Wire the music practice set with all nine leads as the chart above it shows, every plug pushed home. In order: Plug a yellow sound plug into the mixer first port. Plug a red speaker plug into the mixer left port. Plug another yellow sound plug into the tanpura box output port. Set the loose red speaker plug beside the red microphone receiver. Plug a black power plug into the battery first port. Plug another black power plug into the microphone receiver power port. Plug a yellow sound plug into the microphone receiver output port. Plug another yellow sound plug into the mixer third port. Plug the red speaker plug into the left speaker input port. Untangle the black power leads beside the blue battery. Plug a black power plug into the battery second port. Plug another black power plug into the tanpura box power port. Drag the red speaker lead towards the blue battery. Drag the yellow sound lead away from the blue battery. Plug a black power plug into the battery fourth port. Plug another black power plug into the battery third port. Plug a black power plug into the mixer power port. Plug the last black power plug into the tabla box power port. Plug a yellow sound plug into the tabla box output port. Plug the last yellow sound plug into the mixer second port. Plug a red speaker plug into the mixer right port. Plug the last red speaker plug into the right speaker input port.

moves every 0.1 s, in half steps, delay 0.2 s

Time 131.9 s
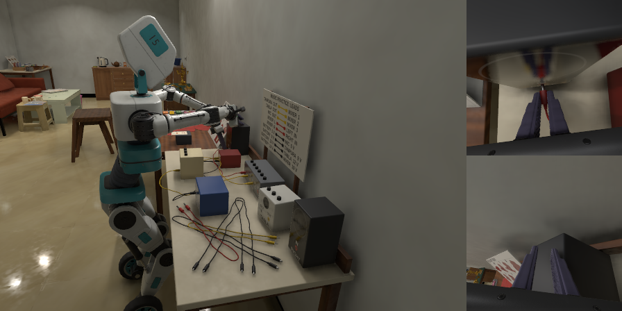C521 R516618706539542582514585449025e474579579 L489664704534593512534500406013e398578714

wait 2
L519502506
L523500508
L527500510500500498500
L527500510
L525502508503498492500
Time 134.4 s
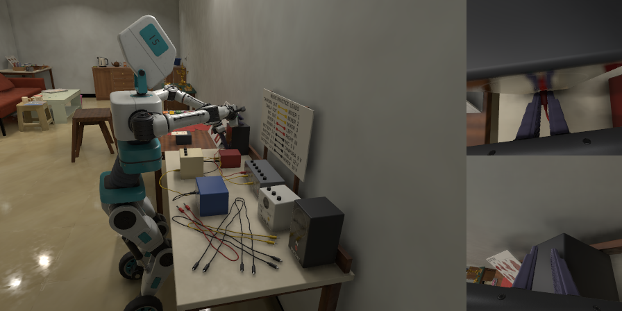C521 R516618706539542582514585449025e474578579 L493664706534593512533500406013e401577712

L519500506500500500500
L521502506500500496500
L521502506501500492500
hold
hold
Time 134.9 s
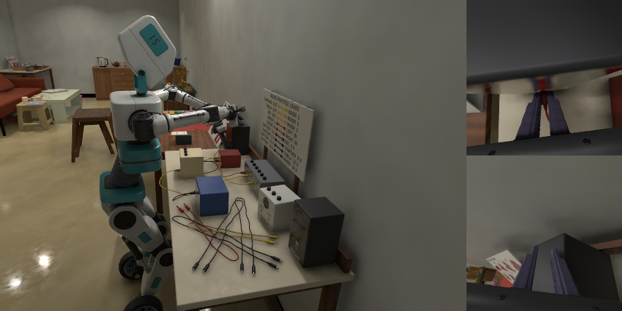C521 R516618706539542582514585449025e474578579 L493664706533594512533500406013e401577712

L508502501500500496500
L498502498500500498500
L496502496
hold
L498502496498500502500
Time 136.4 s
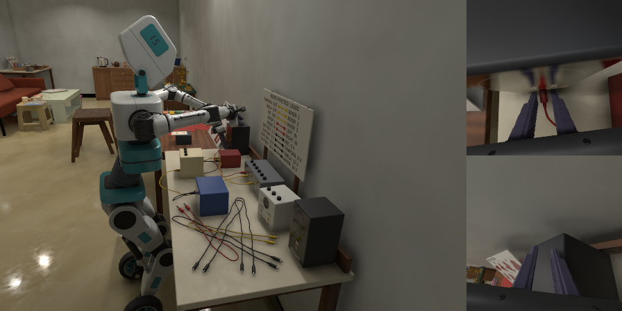C521 R516617706538544581514585448026e474577579 L491663705533593512534500406026e399576713

R509462465488502503500 L424428505500488500500
R520490432478502504500e523462460 L411428510498484502500
R531520401466504505500e525462448 L403434515498482502500
R536536384460504506500e525470448 L403442515498480502500
R535540378458504506500e522476450 L411452514498482504500
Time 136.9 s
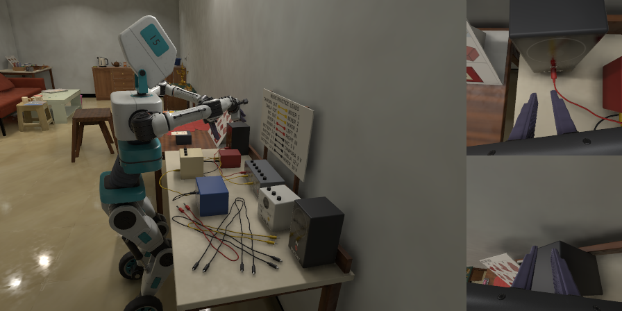C521 R521612692539557572510575435026e478568570 L471644707532593516545500410026e378570719

R537544376456506506500 L433466510498486504500
R539546376456506506500 L456480506500492502500
R539544376456506506500 L480490504500496502500
R539542374456506506500e506490477 L494498503
R539542372456506506500e504490482
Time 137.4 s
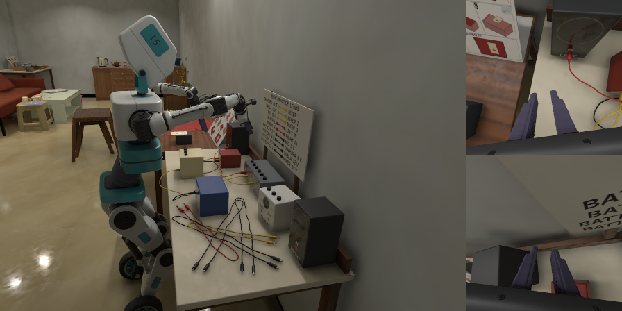C521 R530622662539580546504549413026e482564560 L456636710530594519554500416026e364570720

R539538374456506504500e503494486
R537536378458506504500
R532534391462506503500
R525526417472504500500 L500500500
R517514448482504500500
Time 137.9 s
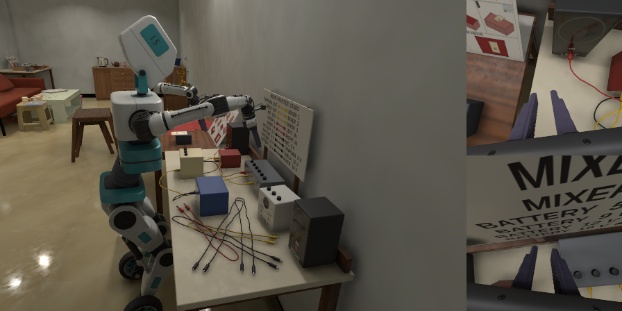C521 R539632628536593511498512401026e484563554 L455635710529594519554500416026e364570720

R508506475490502501500
hold
hold
hold
B499500499
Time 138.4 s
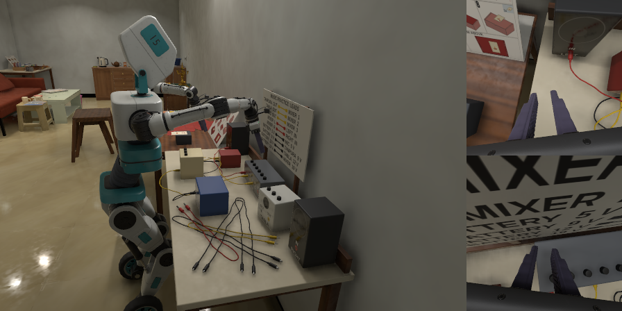C521 R542635619535594499496500400026e484564553 L455635710529594519554500416026e364570720

B493500490
B484500475
R500498496 L500498498 B473501458
R499498494 L500498496 B465502445
L500498496 B460502438
B459502437
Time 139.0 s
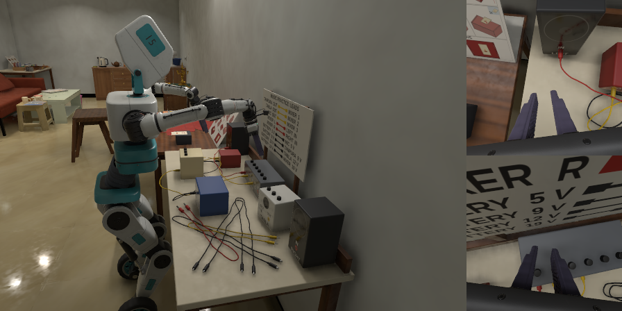C521 R537635600535594495487500401026e470564537 L459636699530594516546500411026e371570717

B462502441
R500500500 B469502451
B479501465
R502502504 L502502504 B490501483
R502502504
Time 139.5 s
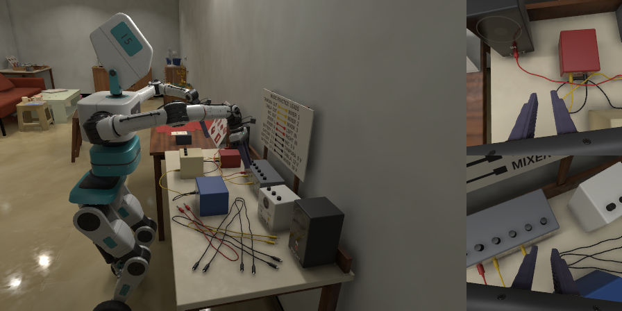C521 R519635561534593489467501405026e445564515 L463635674533594510527500404026e379570711

L500502504
R500500502
hold
hold
hold
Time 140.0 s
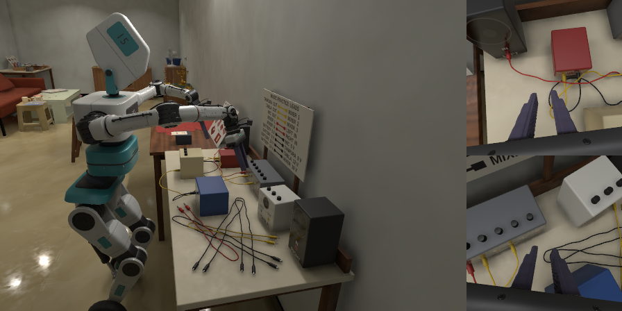C521 R517635557533593488464500407026e440564513 L463635671533594508524500403026e380570710

R497520484500500500491 L486502497499500506500
R493542468 L471502495497500510500
R492572459 L469502493497500510500
R492590459500502500500 L473502494497500510500
R494582472e502528482 L486500497
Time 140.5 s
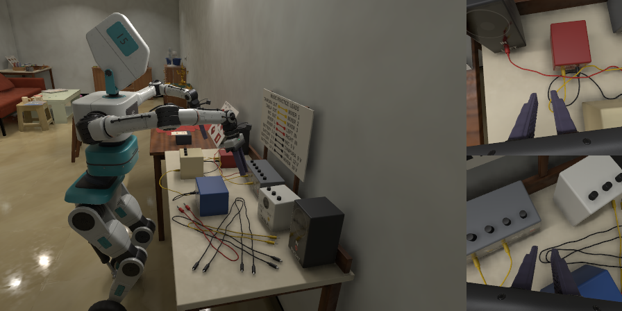C521 R515644551533593487464500407017e440567507 L458636670528596507524500403026e379570710

R497558490e502518498
R498528500e502512502 L498500500
Re502506502
R500500500
hold
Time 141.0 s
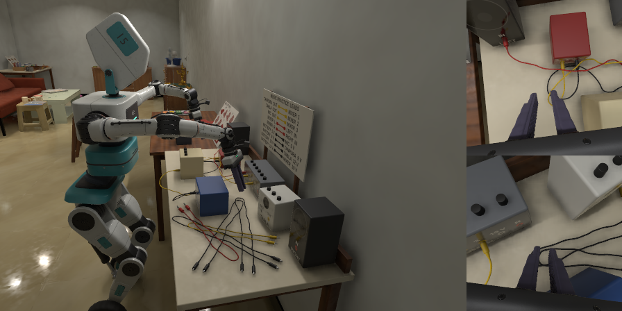C521 R514657548533593487464500407017e441573505 L456636670525597506524500403026e379570711

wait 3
R502500500
hold
R500500502
hold
hold
R496512502503490508500
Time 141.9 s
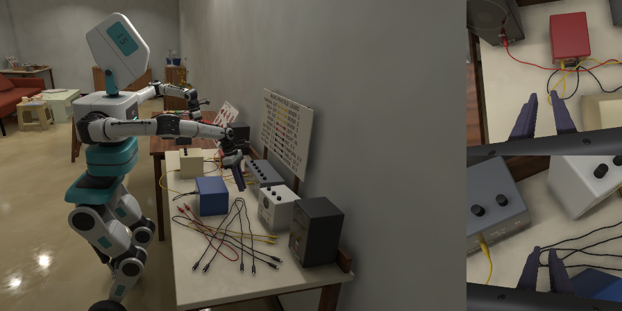C521 R514657548533593487464500407017e441573505 L456636670525597506524500403026e379570711

R491528507506482518500
R487544509506476526500
R487550511507472530500
R491546507506480520500
R494536505503490508500
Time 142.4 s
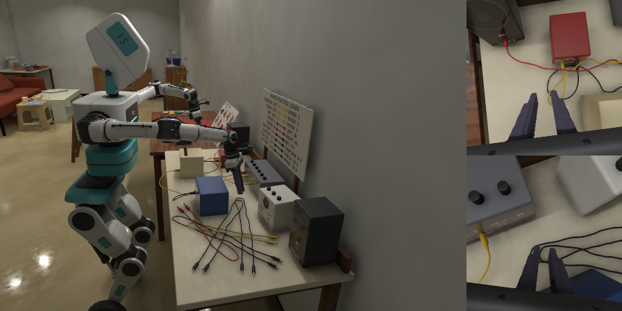C521 R512664549520598495478499403017e442581508 L456636670525597506524500403026e379570711

R498528500
R500524500
R500514500
hold
hold
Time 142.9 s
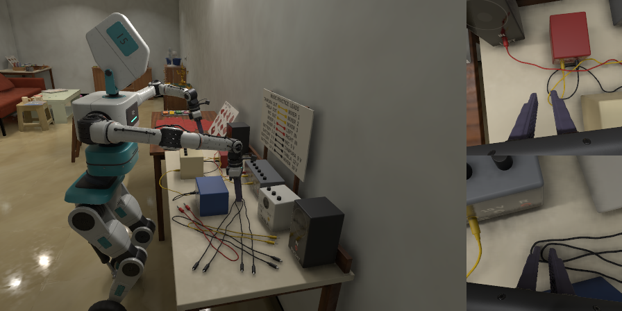C521 R511672550514599498485500401017e442586510 L456636670525597506524500403026e379570711

R502500500500500500483
hold
hold
hold
hold
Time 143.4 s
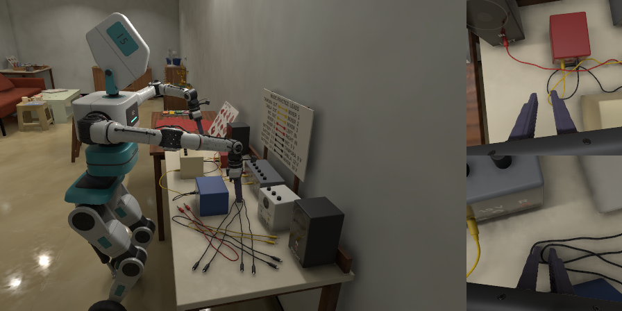C521 R511673550514599498485500401017e442586511 L456636670525597506524500403026e379570711

hold
hold
hold
R500498500
R500484502
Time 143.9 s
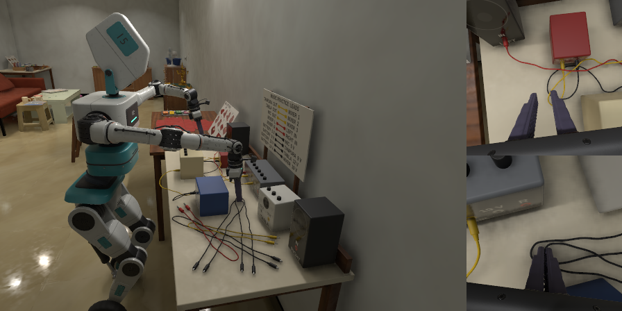C521 R511673550514599498485500401003e442586511 L456636670525597506524500403026e379570711

R500468504500502498500
R502454504499504494500
R502442504499506490500e498456482
R502438502499506490500e494450480
R502434502499506488500
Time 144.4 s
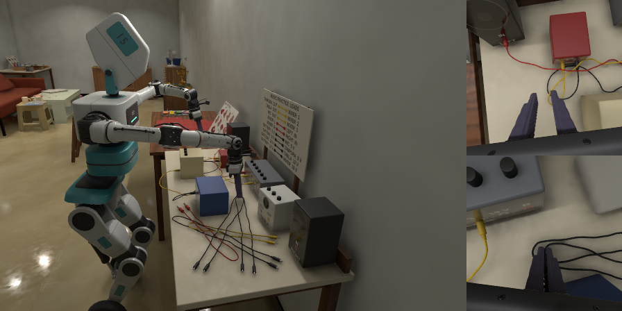C521 R512667551516599497483500401003e442582509 L456636670525597506524500403026e379570711

R502422504499508488500
R505406506499508486500
R504392502498510482500e485434485
R504380498498510480500
R501374494496510482500
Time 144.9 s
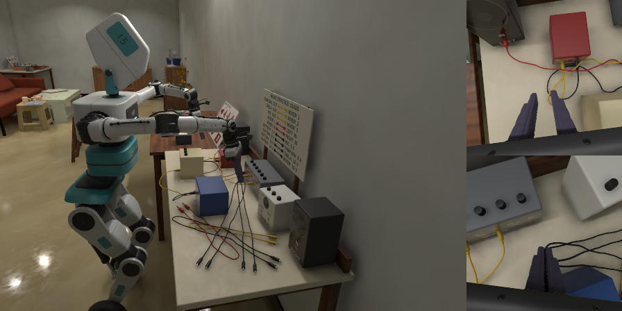C521 R513643552530595494476502403003e439565503 L456636670525597506524500403026e379570711

R499374490497510484500
R499376486497508484500e473438492
R498376482497506484500e469438493
R496376480495506484500e469446495
R496378476495506486500e472452497
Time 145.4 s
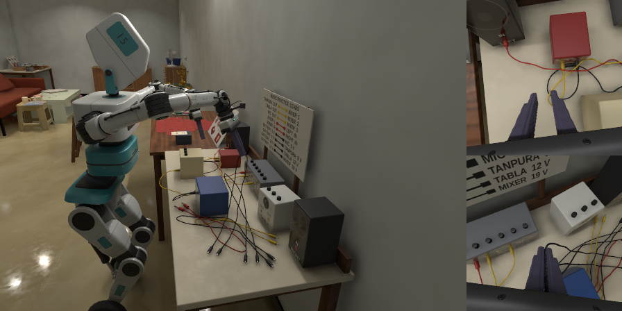C521 R513612549544589489468504405003e434551500 L456636670525597506524500403026e379570711

R496378472497504488500e471456495
R495378470497502490500e467458495
R493382466497500490500e470460499
R493386466497500492500e472464502
R493398468497500492500 L500500500
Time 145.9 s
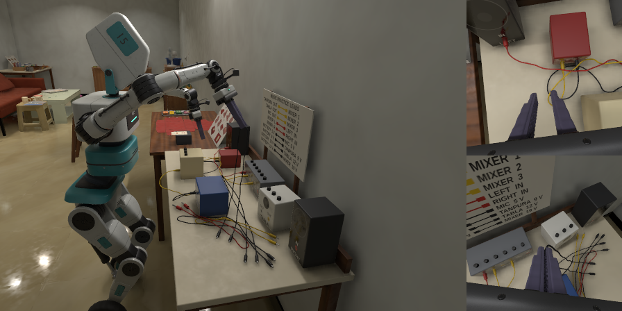C521 R512578542554583485465505406002e426538498 L456636670525597506524500403026e379570711

R494414474497500494500
R496428478497502494500
R496436482497502494500
R497440484
R497444484500500496500
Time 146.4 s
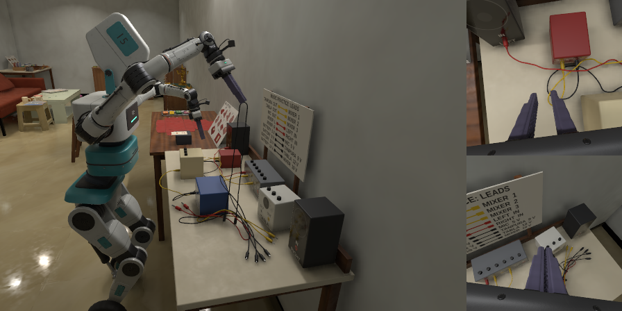C521 R510552534559579483466506406002e420530500 L456636670525597506524500403026e379570711

R497458488
R499474490498500496500
R500488496
R500496500
hold
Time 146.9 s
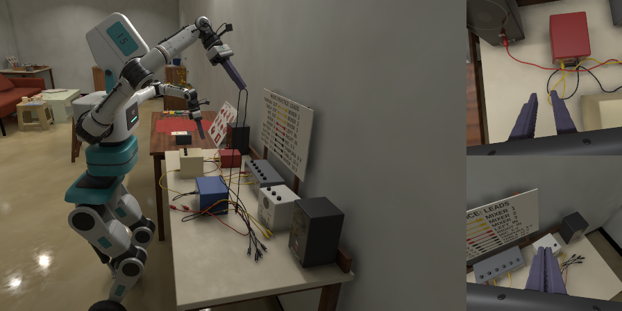C521 R509539531561577482466506406002e418527503 L456636670525597506524500403026e379570711

hold
hold
hold
hold
hold
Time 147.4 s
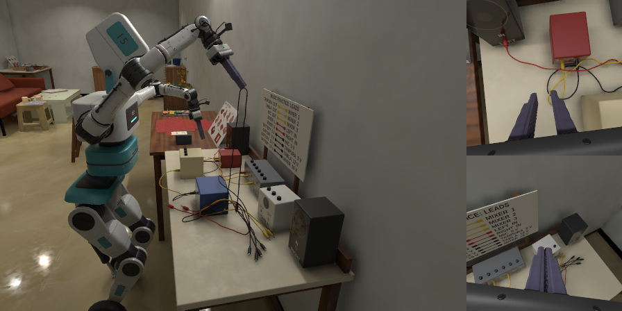C521 R509539531562576482466505406002e418527503 L456636670525597506524500403026e379570711

R497498488500502502500
R492500473498504502500e491494487
R486500461496504502500e486494477
R484500455496506502500e488496477
R484500455496506504500
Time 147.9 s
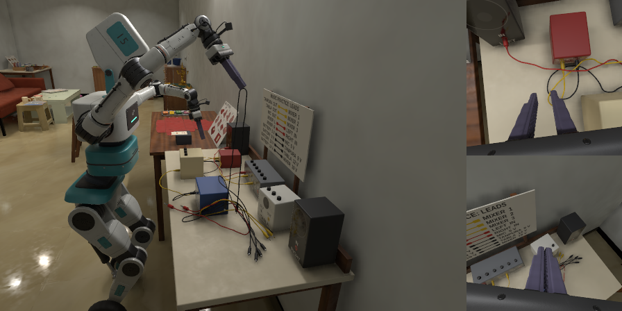C521 R508539528561577480464504407002e417526502 L456636670525597506524500403026e379570711

R484502453494506505500
R479502442494508505500
R476502428493512507500
R470502414493512507500
R470502412493512507500
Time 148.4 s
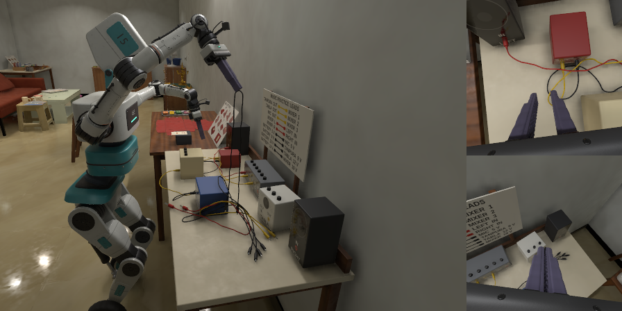C521 R503539515557578474459499409002e414526494 L456636670525597506524500403026e379570711

R470500416493512507500e479498468
R474502428493510509500
R479500442495508507500
R483502449494508505500
R484500453494508505500
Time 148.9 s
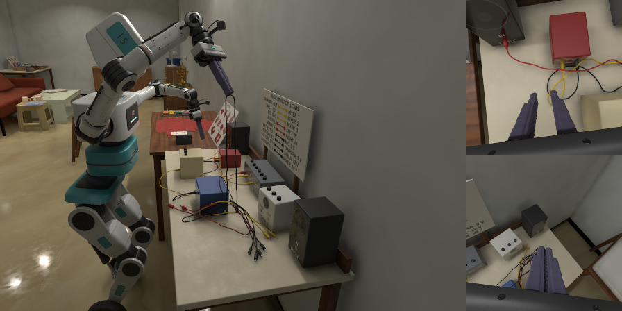C521 R496539492549579463450490414002e409527485 L456636670525597506524500403026e379570711

R484500455494506505500
R487500465496506502500
R490500475
R495500488498502502500
hold
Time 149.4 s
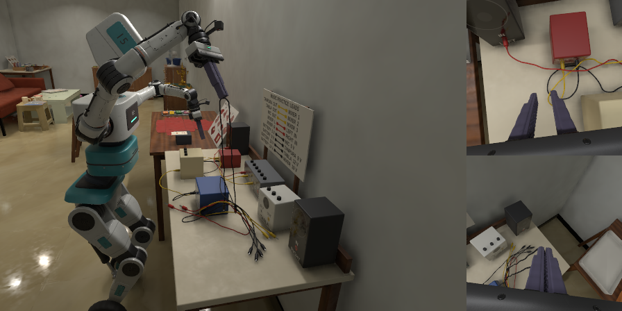C521 R491540480543579457445485418002e407528480 L456636670525597506524500403026e379570711

R500500500
hold
hold
hold
hold
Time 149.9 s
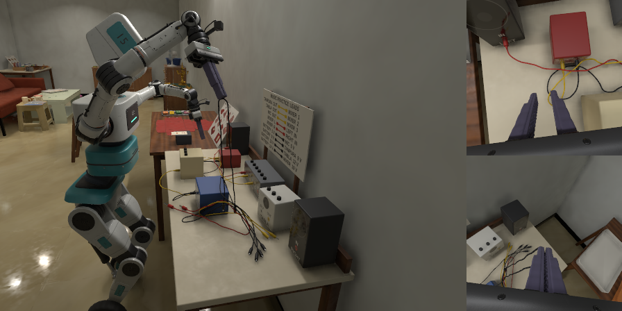C521 R491540478542579456444484419002e407528480 L456636670525597506524500403026e379570711

L508500479500502500474
L518498456498504500500
L530498427498506502500
L539496402496508500500e578466457
L544496388496510500500
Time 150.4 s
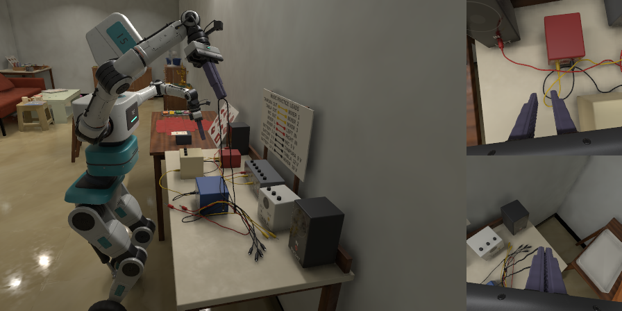C521 R491540478542579456444484419002e407528480 L458636665525597505523499403026e383569709

L546494385496510500500
L546496383494512501500
L546496383494512501500e576486427
L546494383494510499500e569486422
L544494384494510499500e565496418
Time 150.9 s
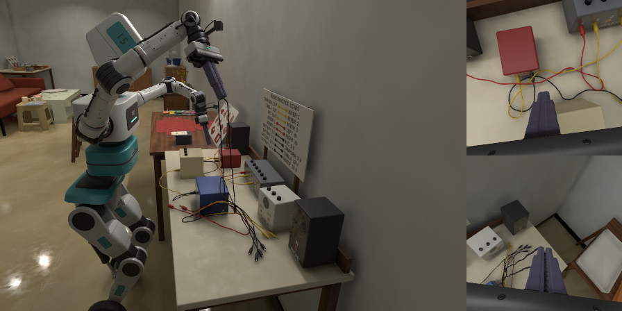C521 R491540478542579456444484419002e407528480 L470635636524597500514496401000e406562693

L546494383494510501500e560500412
L546496383494510501500e554504407
L546494385494510499500e548508403
L546496387496512500500e539512400
L545494392496510500500e531514399
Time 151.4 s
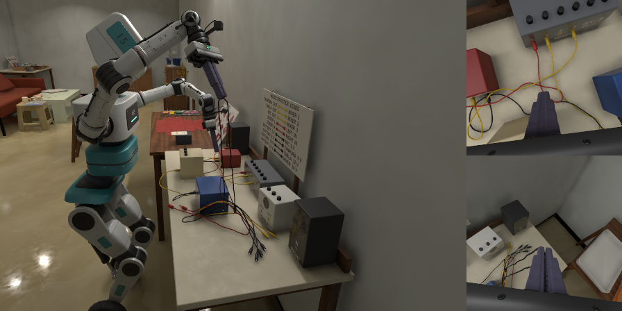C521 R491540478542579456444484419002e407528480 L482633603522597493505492400000e424561669

L539496400496508498500e524518404
L530496427496506498500e512512429
L520498456496506498500
L512498481
L504498496500500498500
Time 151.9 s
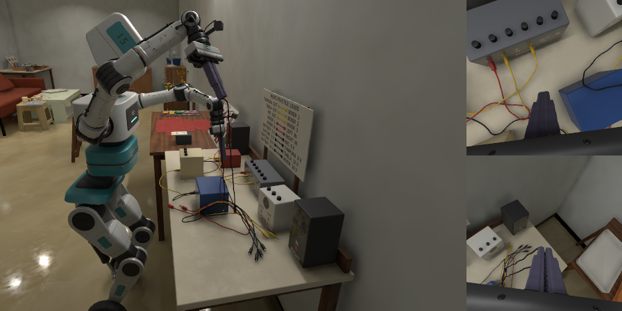C521 R491540478542579456444484419002e407528480 L493632574520597488496488401000e432565640

hold
hold
L502500502
hold
R502500502
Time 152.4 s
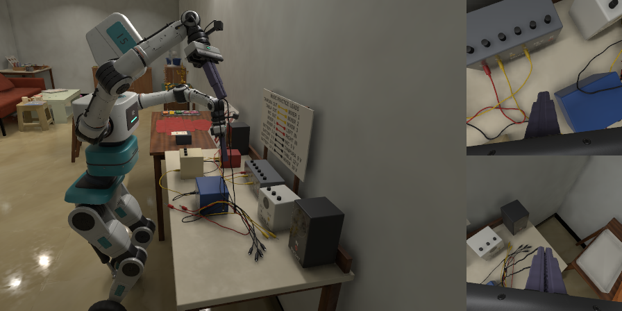C521 R491540478542579456444484418002e407528480 L494632573520597487495488401000e432565639

R502500504 B501500498
R500498504500498498500 L500500496 B501500496
R500498504 L499500492500502500500 B502500494
R501500506 L499500490 B502500492
R503500512500498500500 L499500492500502500500 B502500490
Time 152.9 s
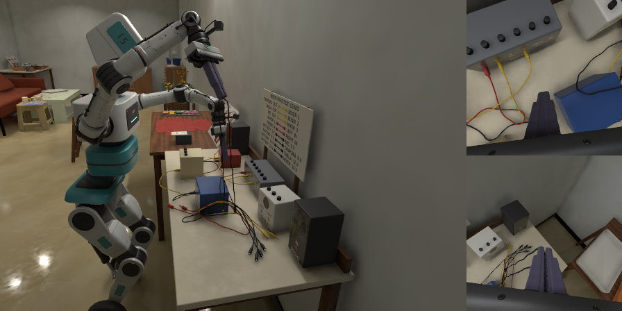C521 R491540478542579455444484419002e406528480 L494632572520597487495488401000e432565638

R505500516500496502500 L499502492500502500500 B502500489
R506500520500496500500 L499500492500502500500 B503500487
R508500521500496500500e501492512 L499500492 B504500485
R510500523500494500500 L499500490500502500500 B504500483
R510498527500494500500 L499500492 B504500482
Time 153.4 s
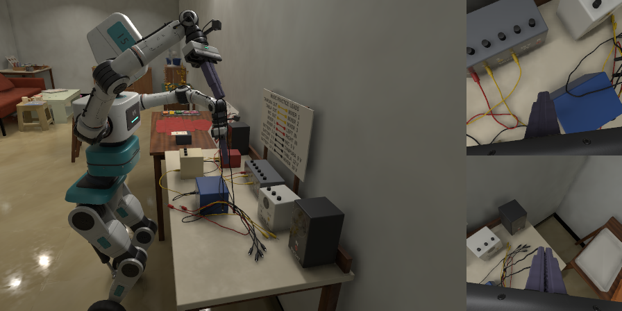C521 R489540476542579455443484419002e405528479 L495632564520597486489488401000e436566633

R513500531500494500500 L499500492 B504500481
R515500535500494500500 L499500494 B505500480
R517500537500492500500 L499500494500502500500 B505500479
R517500537500492500500 L499500494 B505500478
R517498539500492500500 B505500477
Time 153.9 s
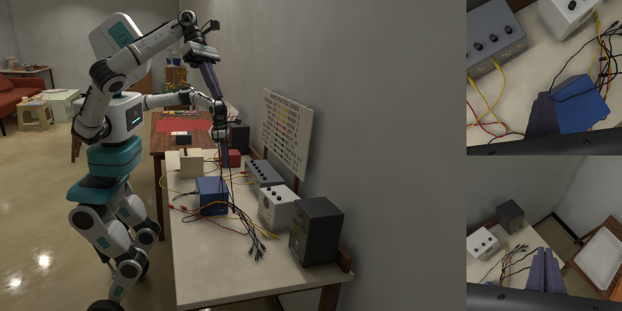C521 R488540474541579454442484420002e402527479 L496632551518597485481488403000e442566625

R518498541500492498500 L500500496 B505500476
R520500542500490498500 L500500496 B505500476
R520500544500490500500 B506500477
R522500544502490500500e512492527 B506499477
R524500546500490500500 B505499477
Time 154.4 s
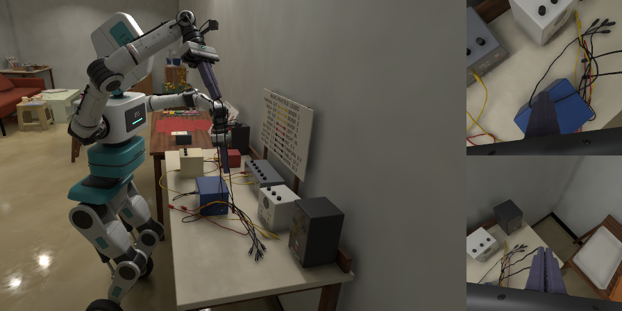C521 R487540473541579454441484421002e400526480 L495632537517597483472488405000e449566615

R520498542500492500500 B505500477
R520498544500492500500 L500498502 B505500477
R522500546500490500500 B505500478
R522502542500490500500 L500500504 B505500479
R520500540500492498500 L500500504 B505500481
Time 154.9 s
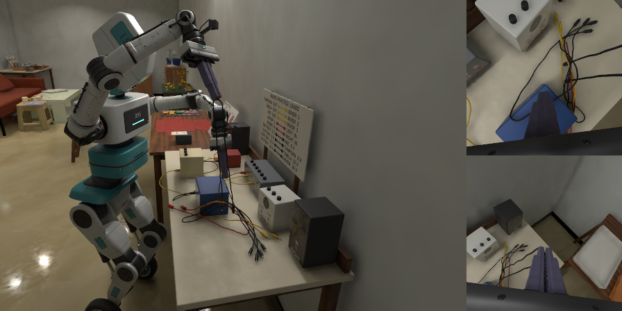C521 R487540473540579454441484421002e399525483 L494632524515597481463488408000e455566606

R520498540500492498500 L503500506 B504500482
R519498536500492500500 L503500506 B503500483
R517498535500492500500 L502500504500498500500 B503500484
R517500531500494500500 L502500504 B503500486
R517500529500494500500 L503500506 B503500488
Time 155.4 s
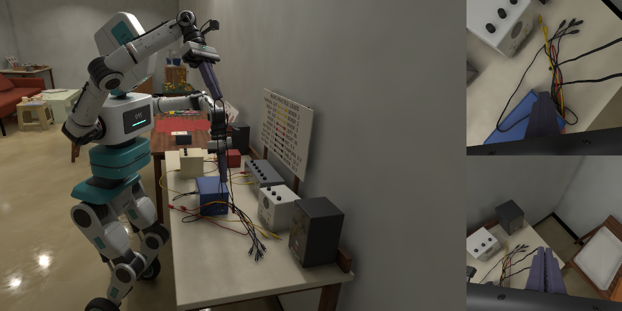C521 R487540474541579455442484420002e399526485 L493632515514597480457488411000e460566600

R516500527500494500500 L503500508500498500500 B503500490
R512498523500496500500e506496518 L503500508 B502500492
R512500519500496500500e503496516 L505500508 B501500494
R510498517 L505500510500498500500 B501500495
R507500511500498500500 L503500508
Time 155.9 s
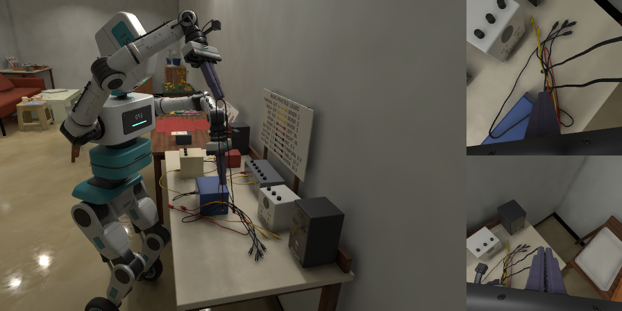C521 R489540475541579455443484420002e400525488 L492632510513597480454488412000e463566596

R507500509500498500500 L503500508500498500500
R505500508 L503500508
R503498506500498500500 L503498506
hold
hold
